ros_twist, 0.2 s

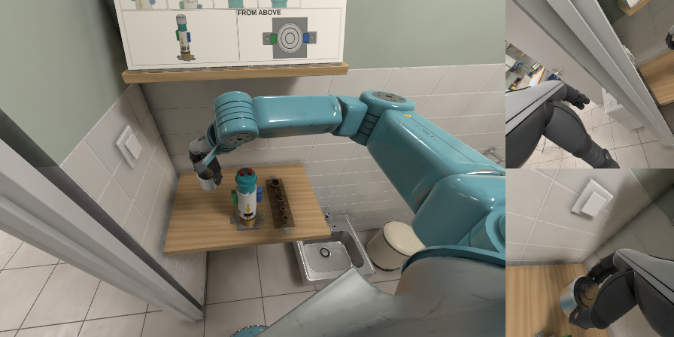R 479 -98 245, 0 1 -100, 95 31 0, 52, tips 15 12 125, 22 79 125, 4 78 126. L 284 292 509, 0 0 -100, -100 0 0, 96, tips 15 12 123, 21 -106 124, 4 -106 125. Base. Head -28 45. Camera 126 -39 605, 62 -33 -71, -47 -88 0

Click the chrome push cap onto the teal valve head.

right_twist: {linear: {x: -0.053, y: -0.121, z: 0.177}, angular: {x: 0.00, y: -0.01, z: 0.28}}
right_gripper: {position: 0.037}
right_thumb: {thumb_x: 0.003, thumb_y: 0.004, thumb_z: -0.005}
right_index: {index_x: 0.000, index_y: 0.000, index_z: 0.000}
right_middle: {middle_x: 0.000, middle_y: 0.000, middle_z: 0.000}
left_twist: {linear: {x: 0.000, y: 0.000, z: 0.000}, angular: {x: 0.00, y: 0.00, z: 0.00}}
left_gripper: {position: 0.096}
left_thumb: {thumb_x: 0.000, thumb_y: 0.000, thumb_z: 0.000}
left_index: {index_x: 0.000, index_y: 0.000, index_z: 0.000}
left_middle: {middle_x: 0.000, middle_y: 0.000, middle_z: 0.000}
cmd_vel: {linear: {x: 0.000, y: 0.000}, angular: {z: 0.00}}
head: {pan: 0.00, tilt: 0.00}
